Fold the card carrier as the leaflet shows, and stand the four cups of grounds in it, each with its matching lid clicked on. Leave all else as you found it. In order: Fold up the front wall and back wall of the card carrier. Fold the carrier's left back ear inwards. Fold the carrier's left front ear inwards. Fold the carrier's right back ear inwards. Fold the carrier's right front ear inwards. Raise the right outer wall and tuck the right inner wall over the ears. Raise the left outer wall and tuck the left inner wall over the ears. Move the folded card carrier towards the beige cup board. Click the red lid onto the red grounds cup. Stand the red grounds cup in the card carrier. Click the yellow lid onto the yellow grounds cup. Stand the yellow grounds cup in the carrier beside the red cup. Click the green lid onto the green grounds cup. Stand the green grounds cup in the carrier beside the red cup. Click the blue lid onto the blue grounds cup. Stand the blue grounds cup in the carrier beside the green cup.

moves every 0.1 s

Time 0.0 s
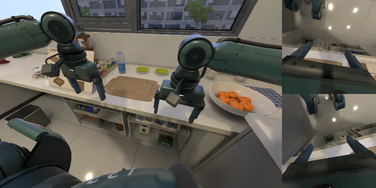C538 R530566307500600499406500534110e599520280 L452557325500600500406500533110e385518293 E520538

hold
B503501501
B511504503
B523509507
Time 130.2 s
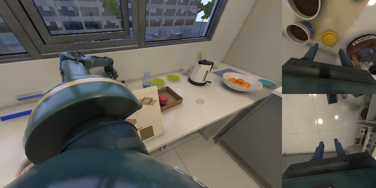C540 R606589226500600500449500586034e605532151 L433614428483596521421499439067e432536346 E560540

L496517505
L495525507
L494529507
L495527506
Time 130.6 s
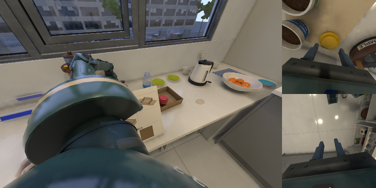C540 R606589226500600500449500586034e605532151 L430626431483596521421499439067e439539351 E560540

L497522504
L499516502
L499511501
L499506500
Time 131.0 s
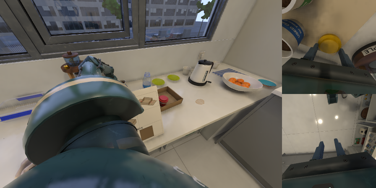C540 R606589226500600500449500586034e605532151 L429632432483596521421499439067e445543354 E560540

L500502500
hold
hold
L500500500500500500484
hold
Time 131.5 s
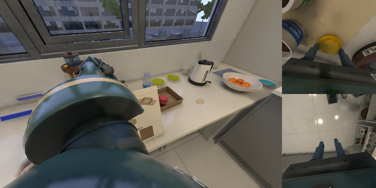C540 R606589226500600500449500586034e605532151 L429632432483596521421499439067e446544354 E560540

hold
hold
L500498500
L500488499
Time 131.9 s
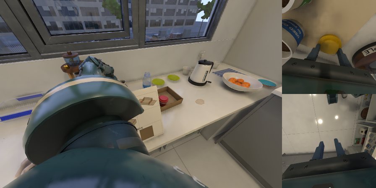C540 R606589226500600500449500586034e605532151 L429632432483596521421499439056e446544354 E560540

L501475499500500499494
L501463499
L502456498500502500500
L508459492500507500500
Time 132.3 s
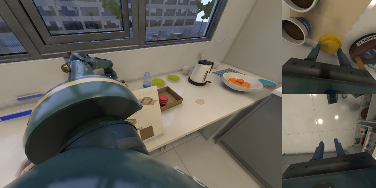C540 R606589226500600500449500586034e605532151 L430617431484596521420500440056e436538349 E560540

L515468485500512500500e470493479
L519481480500516501500
L523493478500518500500
L524500477500519500500
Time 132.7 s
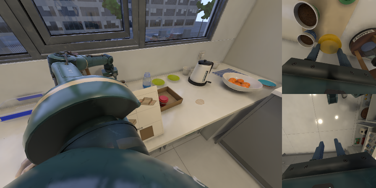C539 R606590226500600500449500586034e605532151 L439608423489596524409499459056e424535340 E560540

L524503477500519500500
L524503477500519500500
L523503477500518500500
L523502477500518500500
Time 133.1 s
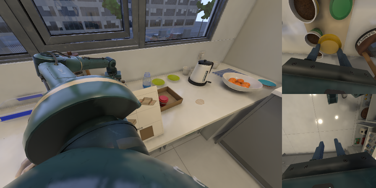C540 R606590226500600500449500586034e605532151 L448609414495596527401499484056e419533334 E560540

L523502477499518500500
L522502480499516499500e494503493
L518502483500514499500e495503494
L510501490500508500500
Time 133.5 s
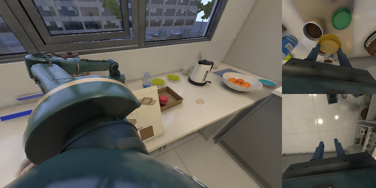C540 R606590226500600500449500586034e605532151 L459610404503596527401500513056e416533331 E560540

L503501496
hold
hold
hold
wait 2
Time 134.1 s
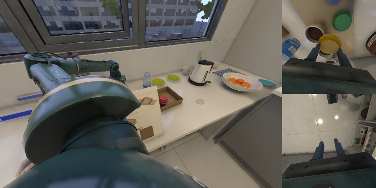C540 R606590226500600500449500586034e605532151 L460610403503596526401499514056e416533331 E560540

L509501498
L520503495
L527504493
L528505493
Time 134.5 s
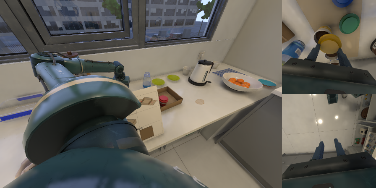C540 R606590226500600500449500586034e605532151 L469612401503596526401499514056e418533334 E560540

L520506495
L511508498
L505510499
L501510500
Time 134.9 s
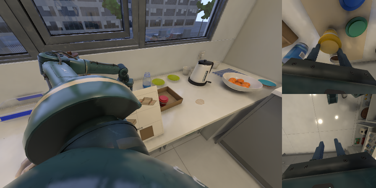C540 R606590226500600500449500586034e605532151 L473615400503597526401500514056e421534337 E560540

L499510500
L499509500
L499511500
L499513500
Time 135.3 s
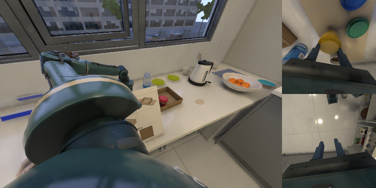C539 R606590227500600500449500586034e605532152 L473617401504596527401500514056e422534339 E560540

L499514500
hold
hold
L499505500
L499497500
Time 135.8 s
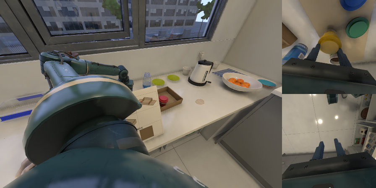C539 R606590226500600500449500586034e605532151 L473617400503596526401499514056e422533338 E560540

L499484500
L500471500e492502492
L500462499
L501456500500501500500
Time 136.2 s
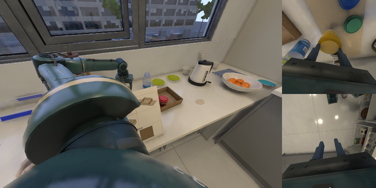C540 R606590226500600500449500586034e605532151 L473604400503596526401500514056e419534335 E560540

L508459498500506500500
L517464497500511500500
L523478497500514500500
L527491496500517500500
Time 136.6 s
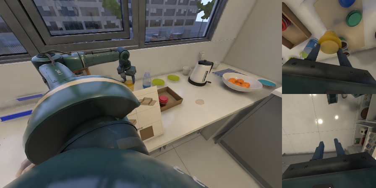C540 R606590226500600500449500586034e605532151 L482591399508597525405500532056e420534335 E560540

L528498496501517500500
L529500496501517500500
L529501496500517500500
L528502496500517500500
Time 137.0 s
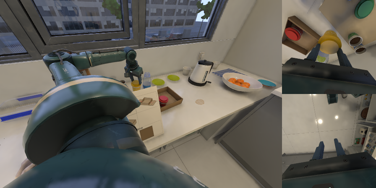C540 R606590226500600500449500586034e605532151 L495592397514597522417499556056e425534340 E560540

L528502495500518500500
L528501495500518500500
L530501496500517500500
L533502497500517499500
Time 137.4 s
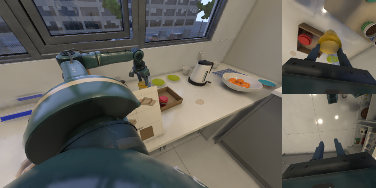C540 R606590226500600500449500586034e605532151 L508592395520597517435500576056e431535346 E560540

L538502498500517500500
L542501499500517500500
L545500499500517500500
L546500500501517500500
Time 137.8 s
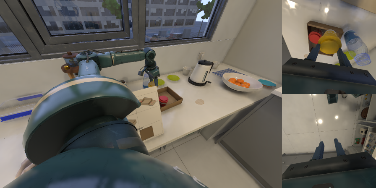C540 R606590226500600500449500586034e605532151 L527593395523597511458500591056e445538354 E560540

L547501500501517499500
L548501500500518499500
L548501500500517500500
L547501499500517500500e544502508
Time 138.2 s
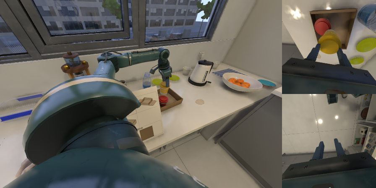C540 R606590226500600500449500586034e605532151 L548594395526597504483501599056e464541360 E560540

L538500499501514500500
L528499500501510499500
L515500500500505499500
hold
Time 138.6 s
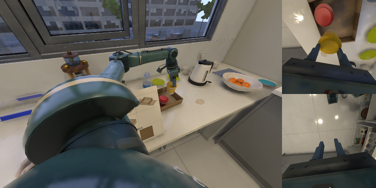C540 R606589226500600500449500586034e605532151 L559594395526596501496500600056e476541361 E560540

hold
hold
hold
L511501501
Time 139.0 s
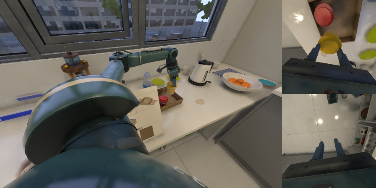C540 R606589226500600500449500586034e605532151 L559594395527596501496500600056e476541361 E560540

L521504502
L519517501
L511531501
L505537501
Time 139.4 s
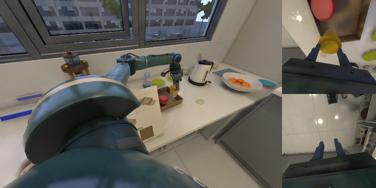C540 R606589226500600500449500586034e605532151 L566604395526596501496500600056e484544361 E560540

L502537501
L500531500
L500525500
L500518500
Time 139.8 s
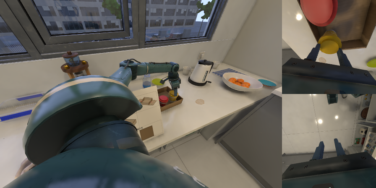C540 R606589226500600500449500586034e605532151 L566617395526596501496500600056e486549360 E560540

L500512500e504502500
L500506500e502500500
Le502498501
hold
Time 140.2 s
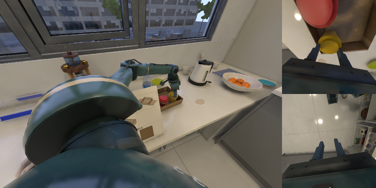C539 R606589226500600500449500586034e605532151 L566619395526596501496500600056e487549360 E560540

hold
L500501500500500500511
hold
hold
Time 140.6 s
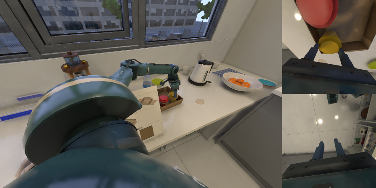C539 R606589226500600500449500586034e605532151 L566619395526596501496500600065e487549360 E560540

hold
L499499500
L499489500
L498477500
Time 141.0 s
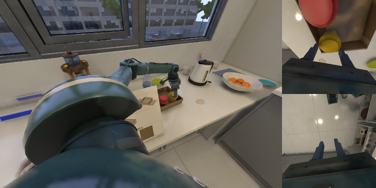C540 R606589226500600500449500586034e605532151 L566616395526596501496500600067e486549360 E560540

L489469499500500501500
L476469497500501502500
L462481495500501502500
L452495493500500503500
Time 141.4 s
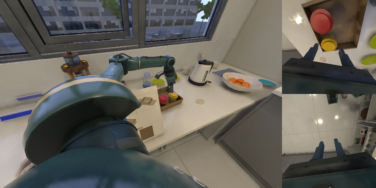C539 R606589226500600500449500586034e605532151 L553606394524597501497499600067e475544361 E560540

L448502492499501503500
L448501493499501503500
L449501493500501503500
L449501493500501503500
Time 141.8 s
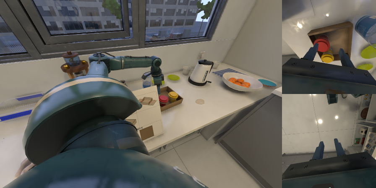C540 R606589226500600500449500586034e605532151 L530606390520598501498499600067e454541358 E560540

L449502493499501503500
L449503494499501504500
L448504496500501504500
L448505498500501504500
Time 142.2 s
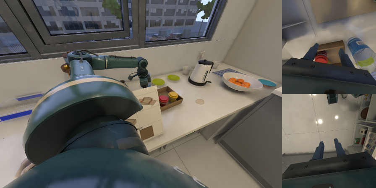C540 R606589226500600500449500586034e605532151 L510607388515599501500499600067e438536350 E560540

L449506500499500504500
L449506501499501504500e474494481
L448507501500501504500
L449507502500501504500
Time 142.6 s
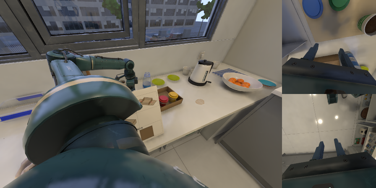C540 R606590226500600500449500586034e605532151 L483610388508600500501500600067e426533341 E560540

L448508502500501504500
L449507502500501504500
L449507501500501504500
L450507501500501504500
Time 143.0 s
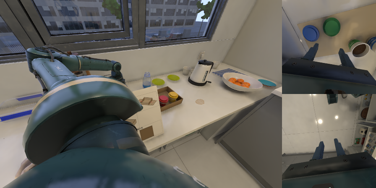C540 R606590226500600500449500586034e605532151 L460613389502600500503500600067e419529333 E560540

L460505501500500503500
L471504501500500502500
L485502501e496502495
hold
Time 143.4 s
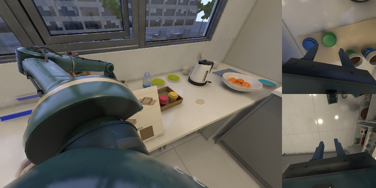C540 R606589226500600500449500586034e605532151 L449614389500600500503500600067e416528329 E560540

hold
L500500500
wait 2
L501509500
L501518499
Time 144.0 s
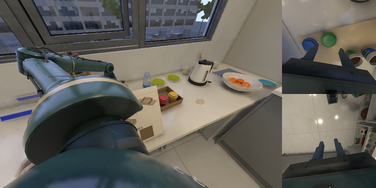C539 R606589226500600500449500586034e605532151 L449615389500600500503500600067e416528330 E560540

L501527499
L502531498
L502529499
L501525500
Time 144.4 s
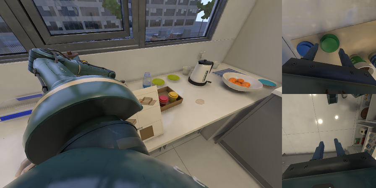C540 R606589226500600500449500586034e605532151 L450628388500600500503500600067e419530334 E560540

L500518500
L500511500
L500506500
hold
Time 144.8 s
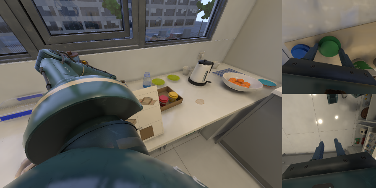C539 R606589226500600500449500586034e605532151 L450633388500600500503500600067e421532337 E560540

hold
L500501500500500500485
hold
hold
